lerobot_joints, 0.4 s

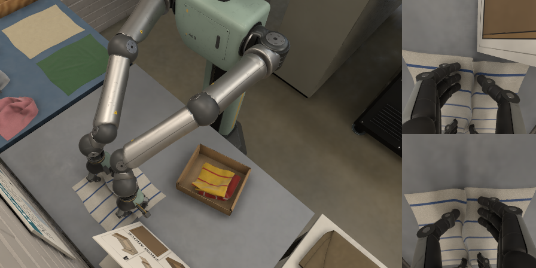R joints 94 -13 -140 34 -59 43 -25, 683 -22 18, 0 1 -100, -99 13 0, 33, tips 0 -27 145, 23 25 146, 0 24 146, -23 24 146. L joints 94 -1 -138 35 -61 40 -52, 710 153 18, 0 0 -100, 99 -13 0, 30, tips 0 25 145, 23 -24 146, 0 -23 146, -23 -23 146. Torso joints 680. Base. Camera 903 499 1202, -44 -26 -86, -62 78 8
{"right_j1.pos": 93.8, "right_j2.pos": -13.4, "right_j3.pos": -139.5, "right_j4.pos": 33.5, "right_j5.pos": -59.2, "right_j6.pos": 42.6, "right_j7.pos": -24.8, "right_grip.pos": 26, "right_thumb_x.pos": 0.0, "right_thumb_y.pos": -26.5, "right_thumb_z.pos": 144.7, "right_index_x.pos": 23.0, "right_index_y.pos": 25.0, "right_index_z.pos": 146.1, "right_middle_x.pos": 0.0, "right_middle_y.pos": 24.3, "right_middle_z.pos": 146.2, "right_ring_x.pos": -23.0, "right_ring_y.pos": 24.2, "right_ring_z.pos": 146.2, "left_j1.pos": 94.0, "left_j2.pos": -0.7, "left_j3.pos": -137.9, "left_j4.pos": 35.1, "left_j5.pos": -60.9, "left_j6.pos": 40.0, "left_j7.pos": -52.5, "left_grip.pos": 24, "left_thumb_x.pos": 0.0, "left_thumb_y.pos": 24.6, "left_thumb_z.pos": 144.8, "left_index_x.pos": 23.0, "left_index_y.pos": -24.5, "left_index_z.pos": 146.1, "left_middle_x.pos": 0.0, "left_middle_y.pos": -23.0, "left_middle_z.pos": 146.2, "left_ring_x.pos": -23.0, "left_ring_y.pos": -22.6, "left_ring_z.pos": 146.2, "t1.pos": 679.8, "forward.pos": 0.0, "left.pos": 0.0, "turn_left.pos": 0.0}

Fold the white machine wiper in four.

{"right_j1.pos": 93.1, "right_j2.pos": -13.7, "right_j3.pos": -140.2, "right_j4.pos": 32.7, "right_j5.pos": -58.8, "right_j6.pos": 43.3, "right_j7.pos": -24.8, "right_grip.pos": 18, "right_thumb_x.pos": 0.0, "right_thumb_y.pos": -21.7, "right_thumb_z.pos": 144.6, "right_index_x.pos": 23.0, "right_index_y.pos": 19.4, "right_index_z.pos": 146.0, "right_middle_x.pos": 0.0, "right_middle_y.pos": 18.1, "right_middle_z.pos": 146.2, "right_ring_x.pos": -23.0, "right_ring_y.pos": 18.0, "right_ring_z.pos": 146.2, "left_j1.pos": 93.6, "left_j2.pos": -0.7, "left_j3.pos": -137.9, "left_j4.pos": 34.8, "left_j5.pos": -60.5, "left_j6.pos": 39.8, "left_j7.pos": -52.4, "left_grip.pos": 14, "left_thumb_x.pos": 0.0, "left_thumb_y.pos": 18.3, "left_thumb_z.pos": 144.8, "left_index_x.pos": 23.0, "left_index_y.pos": -19.2, "left_index_z.pos": 146.0, "left_middle_x.pos": 0.0, "left_middle_y.pos": -16.8, "left_middle_z.pos": 146.1, "left_ring_x.pos": -23.0, "left_ring_y.pos": -16.6, "left_ring_z.pos": 146.1, "t1.pos": 679.3, "forward.pos": 0.0, "left.pos": 0.0, "turn_left.pos": 0.0}
